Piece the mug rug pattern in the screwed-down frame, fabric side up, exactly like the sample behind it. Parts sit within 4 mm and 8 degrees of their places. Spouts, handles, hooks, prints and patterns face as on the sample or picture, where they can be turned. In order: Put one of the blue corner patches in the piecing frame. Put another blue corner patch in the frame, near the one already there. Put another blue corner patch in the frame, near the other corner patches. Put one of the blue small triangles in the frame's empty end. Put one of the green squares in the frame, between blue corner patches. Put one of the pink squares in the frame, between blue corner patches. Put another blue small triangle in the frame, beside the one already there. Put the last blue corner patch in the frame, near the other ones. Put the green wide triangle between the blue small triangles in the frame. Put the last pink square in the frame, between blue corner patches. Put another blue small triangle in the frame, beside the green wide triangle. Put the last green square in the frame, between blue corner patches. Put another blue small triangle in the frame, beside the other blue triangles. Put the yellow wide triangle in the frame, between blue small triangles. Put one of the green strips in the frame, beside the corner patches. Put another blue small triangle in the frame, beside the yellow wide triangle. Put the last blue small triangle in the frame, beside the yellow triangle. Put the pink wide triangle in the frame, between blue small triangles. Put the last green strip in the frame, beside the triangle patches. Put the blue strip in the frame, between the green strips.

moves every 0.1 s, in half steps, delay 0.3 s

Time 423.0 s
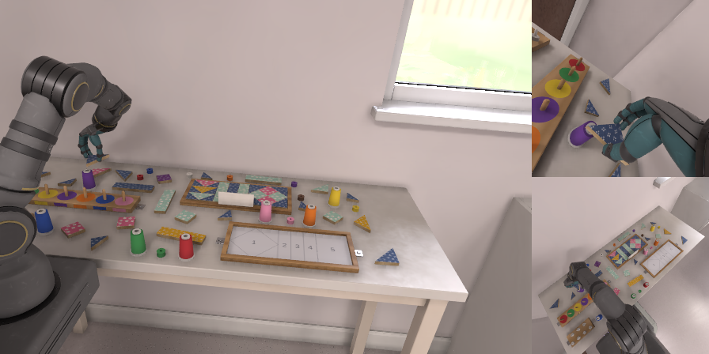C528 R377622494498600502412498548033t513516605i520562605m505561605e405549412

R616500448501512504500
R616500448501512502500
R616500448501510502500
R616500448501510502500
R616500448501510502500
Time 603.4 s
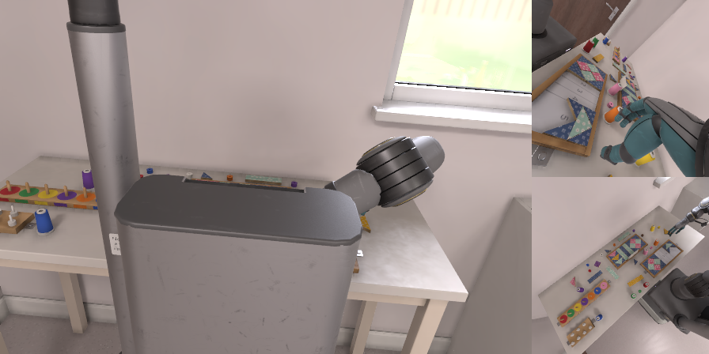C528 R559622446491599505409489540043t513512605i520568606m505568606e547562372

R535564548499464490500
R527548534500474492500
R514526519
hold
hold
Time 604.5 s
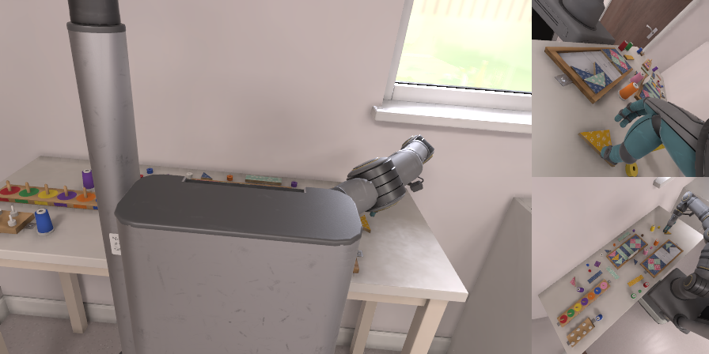C528 R570635461500600500400500503043t513512605i520568606m505568606e552582400

R502532501
R500524500
R498516501
R500506500
hold
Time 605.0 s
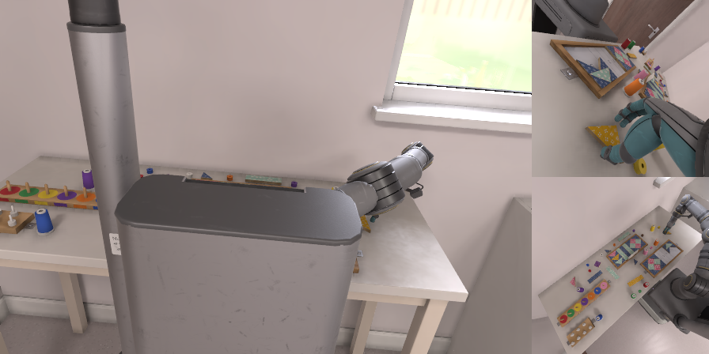C528 R571641461500600500400500502043t513512605i520568606m505568606e552584401

R500500500
Rt500507500i499495500m500494500
hold
Ri500495500m500494500
Rt500505500i500494500m500494500
Rt500500499i500494500m500494500
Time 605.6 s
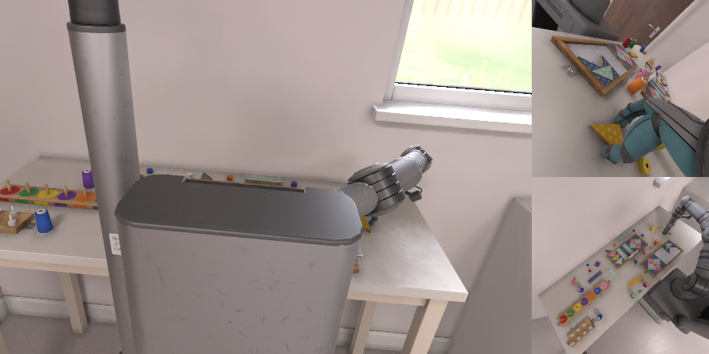C528 R571642461500600500400500502038t513515605i520565606m505565606e552585400

Rt500503499i500499499m500498499
Ri500500499
hold
hold
hold
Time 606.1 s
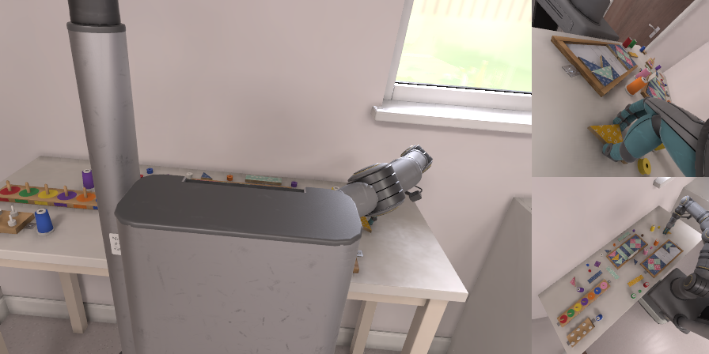C528 R571642461500600500400500502031t513516605i520561605m505560606e552585400

R500460500
R500422500
R499390502
R498392501
R498426501
R500464500500500500500
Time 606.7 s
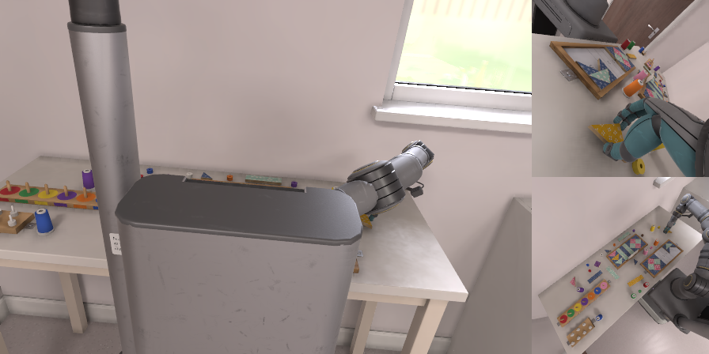C528 R571637461500600500400500502031t513517604i520562605m505561605e552583400

R500492500
hold
hold
hold
B500506500
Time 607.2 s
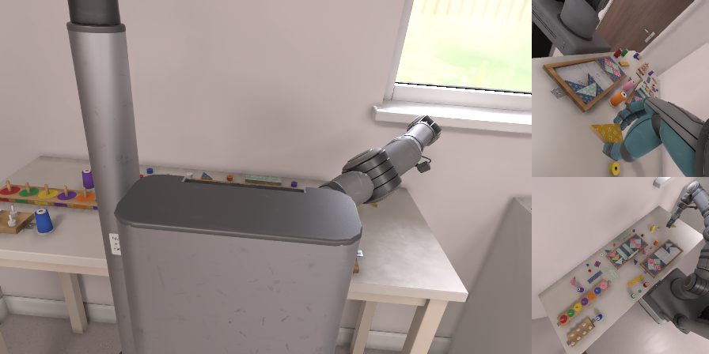C528 R571622461500600500400500502031t513517604i520562605m505561605e549578402

B500518500
B500532500
B500544500
R496498501 B499554500
B499562500
B499568500
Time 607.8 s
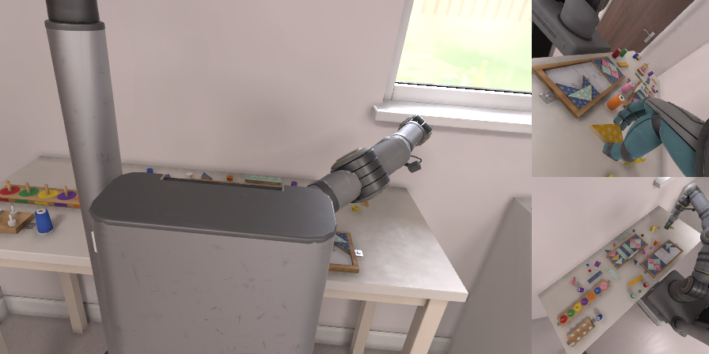C528 R565623461500600500400500502031t513517604i520562605m505561605e543578402

B500571500
B500571500
B499568500
B499562500
B499553500
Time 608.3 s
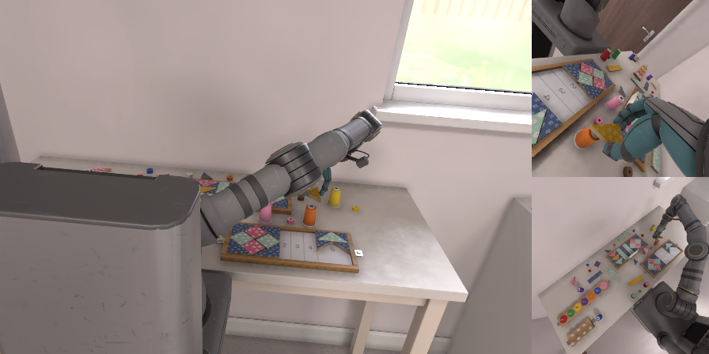C528 R535622462500600500400500502031t513517604i520562605m505561605e513579404

B500543500
B500531500
B500517500
hold
hold
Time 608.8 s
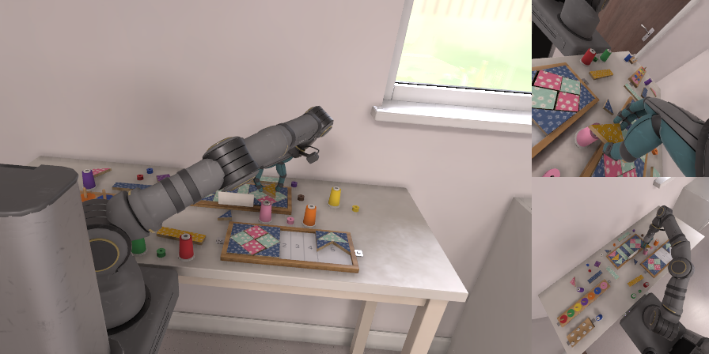C528 R504622464500600500400500502031t513517604i520562605m505561605e484578405

hold
hold
hold
R507500496500506500500
R514500490501514502500
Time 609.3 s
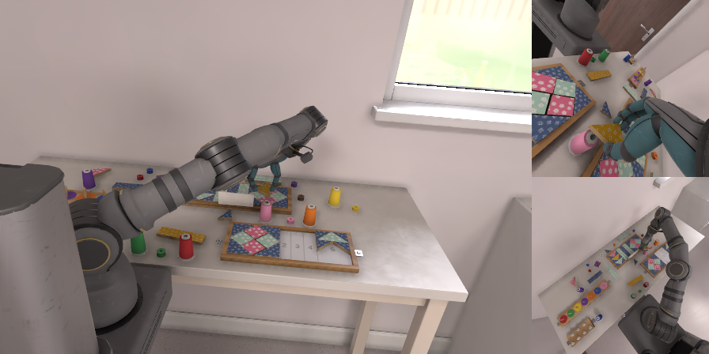C528 R501622464500600500400500502031t513517604i520562605m505561605e480578405

R527498479501526504500
R536498473501536504500
R542498466501542504500
R544500466501544504500
R544500466502544506500
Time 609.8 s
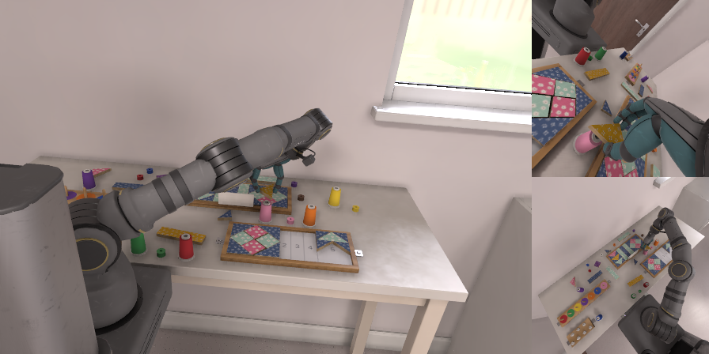C528 R504622462499600501401499512031t513517604i520562605m505561605e481578403

R544500466502544506500
R544500466502544506500
R544498466502544506500t501504500
R544498466503544503500
R544498466503544503500
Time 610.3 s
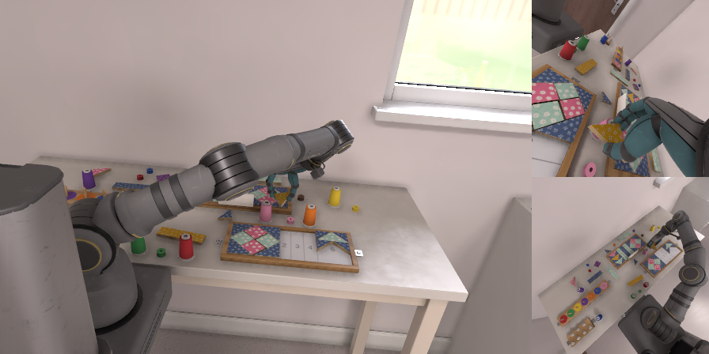C528 R514622454496600503410495544031t513517604i520562605m505561605e484576392

R542500466505544503500
R542500466503544503500
R542500466505544503500
R544498466505544503500
R544498466505544503500
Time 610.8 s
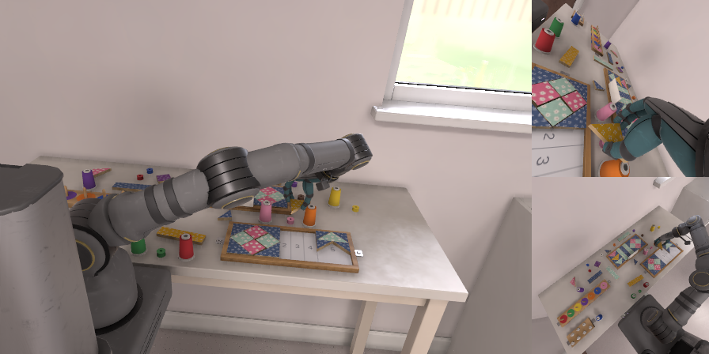C528 R524622447494600507430491571031t514518605i520562605m505561605e484574382

R544498466505544503500
R542500466505544503500
R542502466504544501500
R542512466504544501500
R542528466504544501500
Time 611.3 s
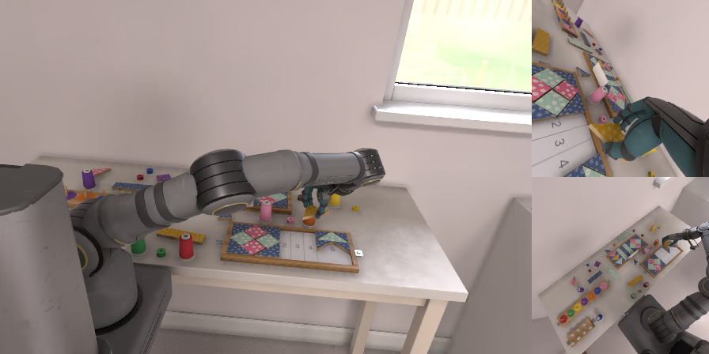C528 R533622439495599512458487590031t514518605i520562605m505561605e483571372

R542552466504544501500e496508459
R540566467504544501500
R532564474504536499500
R524548482504526499500
R512526492502514499500
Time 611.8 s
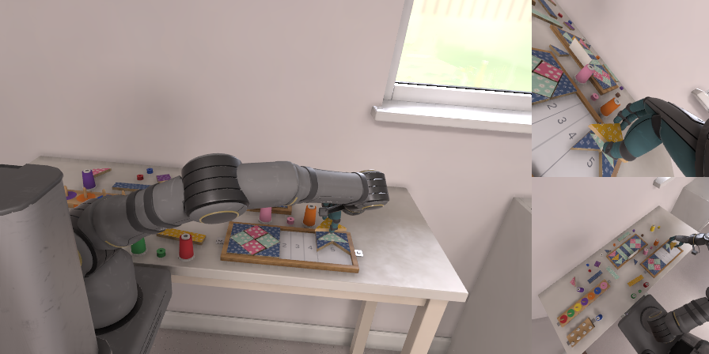C528 R543628432499599517491483598031t514518605i520562605m505561605e481569364

hold
hold
hold
hold
hold
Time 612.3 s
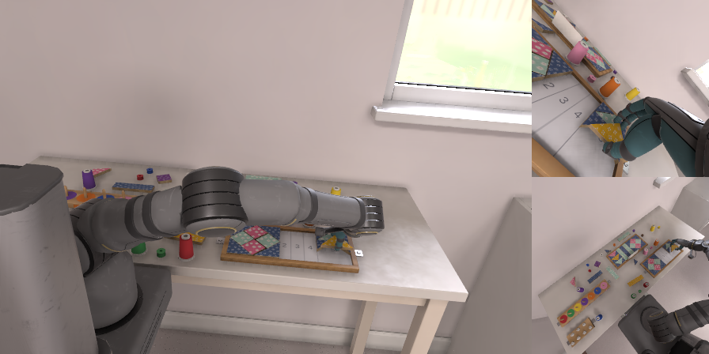C528 R547636428502598519506481598031t514518605i520562605m505561605e482572360

R496500499499498498500
R491500498t499503499i499498500
R491502498501498496500
R494506500
R496512501
R498514501
R500514500
R500510500
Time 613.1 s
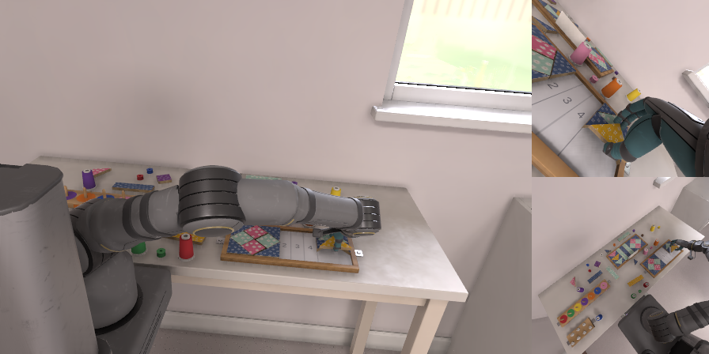C528 R546637428503598519505481598031t513518604i520562605m505561605e481571358

R501506502
R499504502t500502500i500499500
Rt500501500m500499500
Rt500499500i500501500m500501500
Rt500499500i500502500m500502500
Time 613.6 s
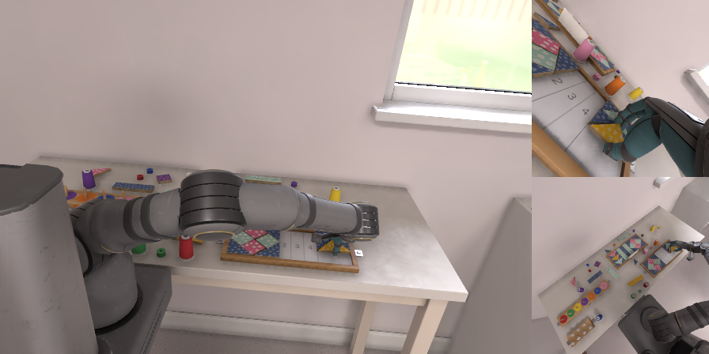C528 R546639428503598519505480598031t513518604i520562605m505561605e481572358

Rt500498500i500503500m500503500
Rt500497500i500503500m500503500
Rt500497500m500503500
hold
hold
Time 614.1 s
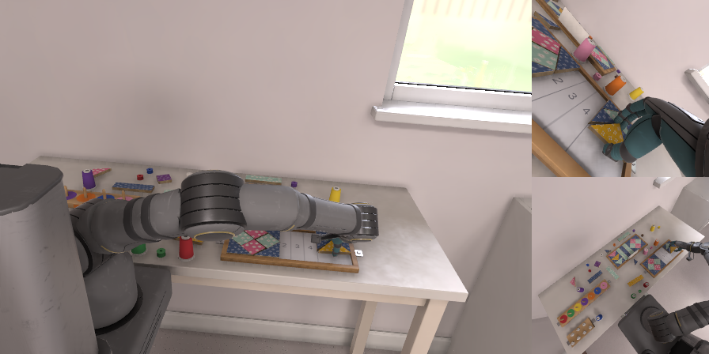C528 R546640428503598519505480598034t513516604i520564605m505563605e481572358

Rt500499500
hold
R495498506499500502500
R491498511499500504500
R491498513
hold
R500500506
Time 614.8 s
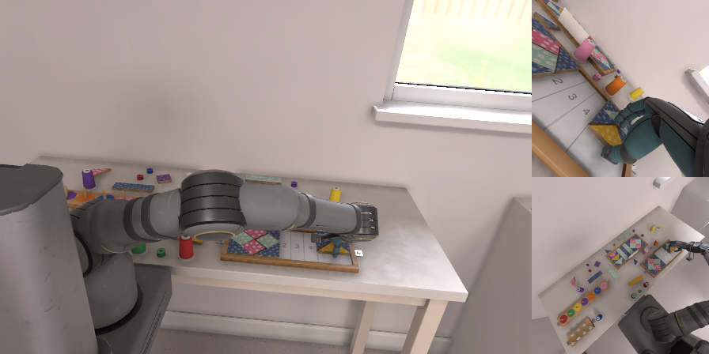C528 R545640428503598519505481598040t512513604i520566605m505566606e481572358

hold
hold
hold
R499484498
R498466499
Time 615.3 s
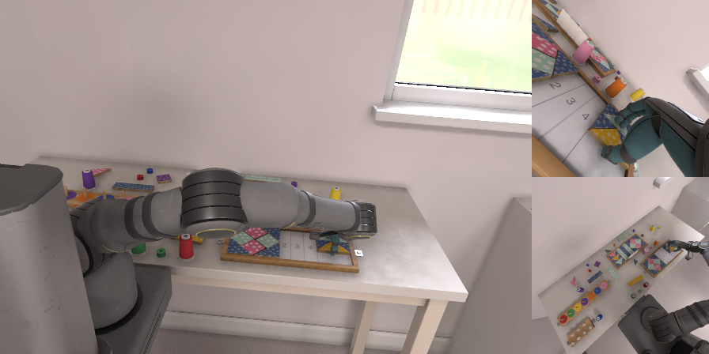C528 R545640430501598519505481598040t512513604i520566605m505566606e482572359

R493446511
R485434532498500501500
R470426561496500501500
R458426584494500502500
R450448599494500500500
R450474603494500500500
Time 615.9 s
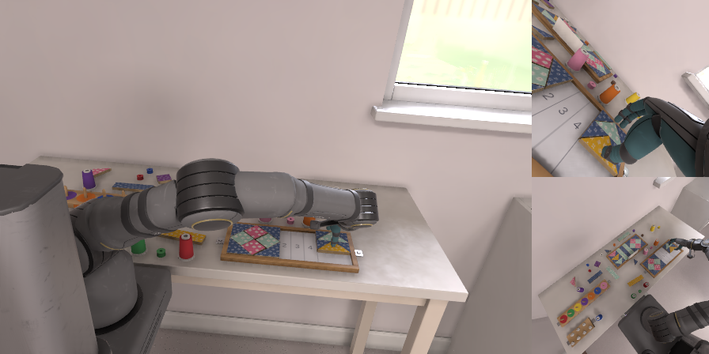C528 R544632431502598519505481598040t512513604i520566605m505566606e479568360

R450494603494500500500
R450500603494500502500
R452500602494500502500
R452500602494500500500
R452500602494500500500
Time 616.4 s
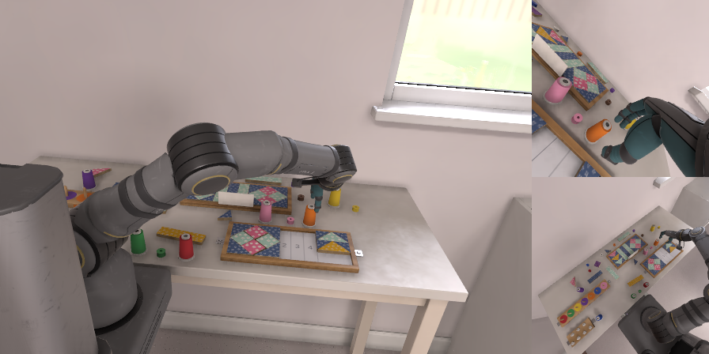C528 R534622451501599514505486599040t512513604i520566605m505566606e476560371

R450500603494500500500
R452500602494500500500
R452500602494500500500
R451500600494500500500
R449500601
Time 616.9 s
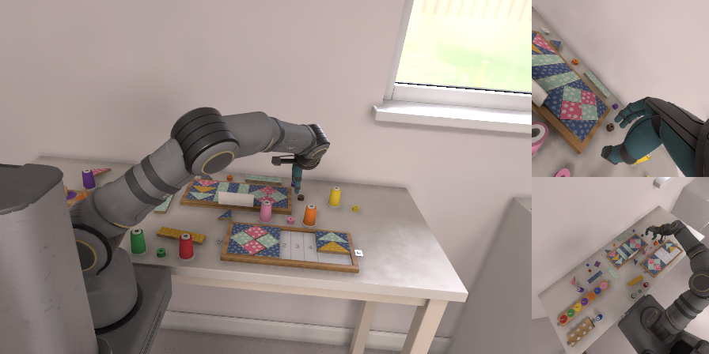C528 R524622471500600510505490599040t512513604i520566605m505566606e475559386

R449508601496500499500
R449522601494500500500
R451546600494500500500
R454564597494500500500
R462564581
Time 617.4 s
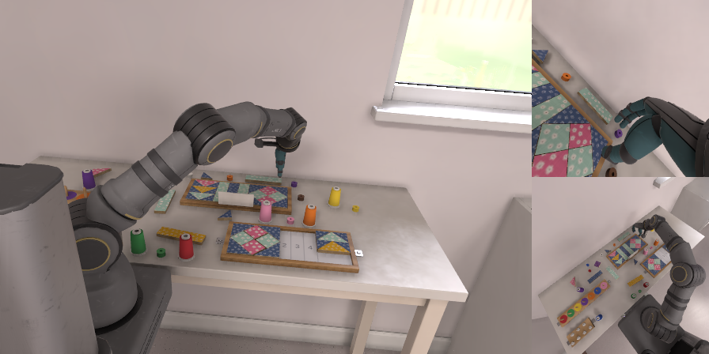C528 R512623496500600505505495600040t512513604i520566605m505566606e472563402

R472548559498500499500
R485524532
hold
R499500502
hold
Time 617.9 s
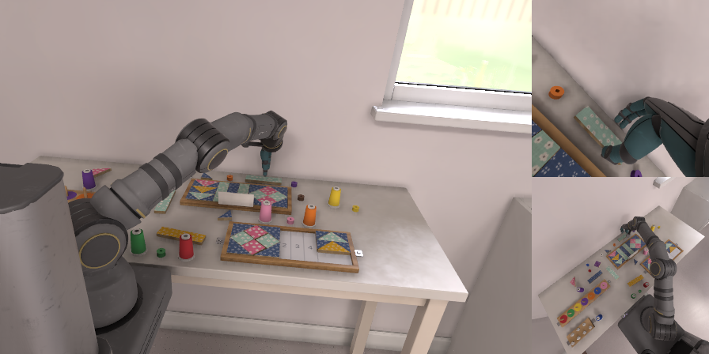C528 R503634515500600500505500600040t512513604i520566605m505566606e468577420

hold
hold
hold
R502498499
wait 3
R501512502498504501500
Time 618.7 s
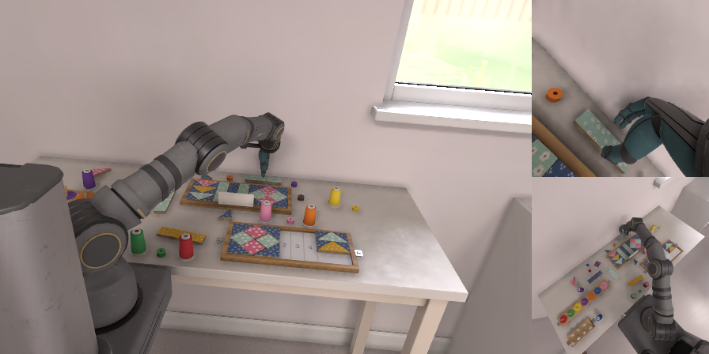C528 R502635516500600500505500600040t512513604i520566605m505566606e467578421

R501524502498506501500
R501534502
R502532499
R502526499
R500516500
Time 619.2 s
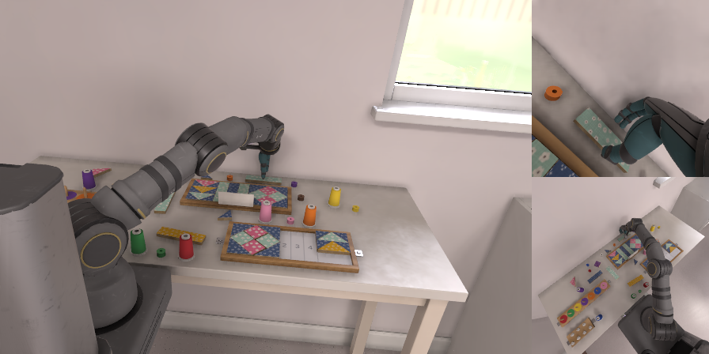C528 R502637517500600500507500600040t512513604i520566605m505566606e467579422

R500508500
hold
R500500500
Rt500505500i500495500m500495500
hold
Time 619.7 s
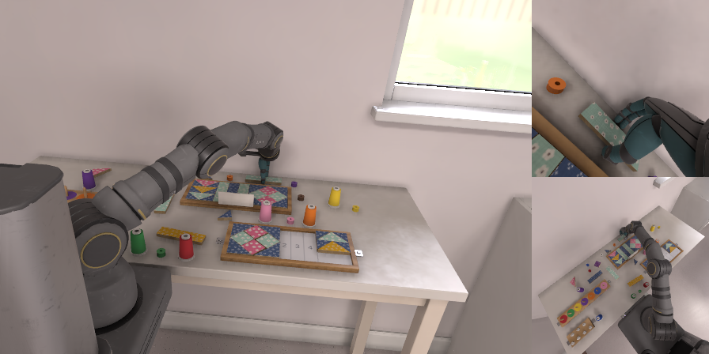C528 R502642516500600500508500600040t512513604i520566605m505566606e467581422

Rt500505500i500495500m500494500
Rt500505500i500495500m500494500
Rt500504500i500495500m500494500
Rt500499500i500495500m500499500
Rt500503500i500499500m500499499
Rt501504499
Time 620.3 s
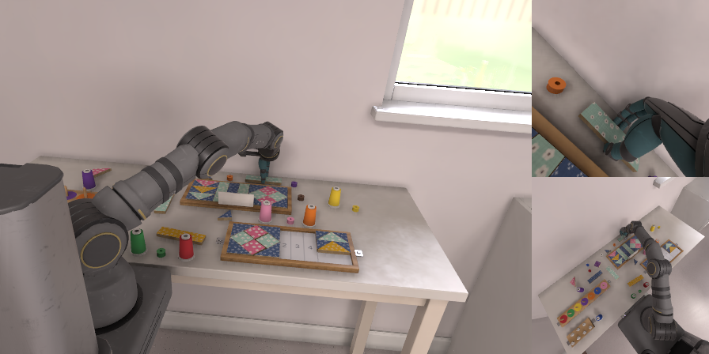C528 R502642516500600500508500600030t512517605i520561605m505560606e467581422

hold
hold
R500474500
R500448500
R500416494500504500500
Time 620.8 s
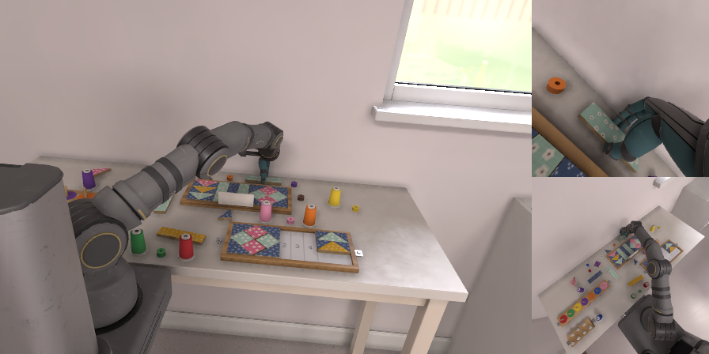C528 R502642516500600499508501600029t513517605i520559606m505559605e467581422

R504404484500508500500
R507414462498520501500
R511434440497532503500
R516464420495542504500
R517484411493546504500
